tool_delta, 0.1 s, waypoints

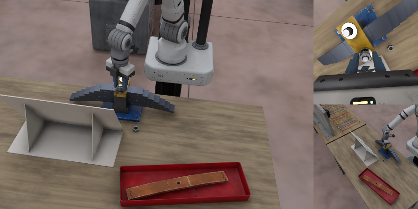R -100 900 1099, -1 100 1, 83 1 -55, 34. Base. Camera 1059, 4 67 74, 100 -6 0

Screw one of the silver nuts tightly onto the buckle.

R501500500500500416500 B501500501
